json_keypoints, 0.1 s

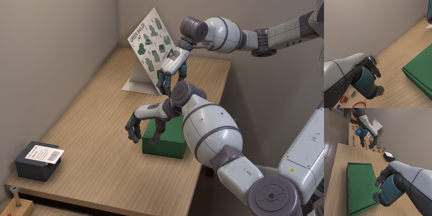R 648 -67 172, -2 1 -100, 62 79 -1, 22, tips 21 37 153, 30 79 155, 6 79 154. L 673 238 155, 16 4 -99, -98 10 -16, 30, tips 22 -33 153, 30 -83 155, 6 -83 155. Base. Camera 326 1342 1028, 21 -81 -54, -97 -26 1
{"right": {"points": [649.7, -67.8, 291.5, 634.7, -83.6, 171.7, 660.6, -50.6, 171.4], "thumb": [21.5, 37.0, 152.9], "index": [29.9, 79.3, 154.9], "middle": [6.0, 79.4, 154.5]}, "left": {"points": [653.2, 232.8, 273.0, 648.0, 240.6, 150.7, 697.2, 235.8, 158.6], "thumb": [21.8, -32.7, 153.4], "index": [30.1, -83.1, 155.0], "middle": [5.8, -83.2, 154.5]}, "base": [0.0, 0.0, 0.000]}

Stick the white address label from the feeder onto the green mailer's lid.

{"right": {"points": [670.4, -82.4, 288.6, 662.2, -102.5, 168.7, 678.5, -63.1, 168.5], "thumb": [21.5, 36.4, 153.0], "index": [29.8, 79.5, 154.8], "middle": [6.0, 79.7, 154.6]}, "left": {"points": [702.9, 215.0, 265.7, 704.7, 222.6, 143.4, 753.7, 222.9, 154.4], "thumb": [21.8, -33.0, 153.1], "middle": [5.7, -83.9, 154.6]}}
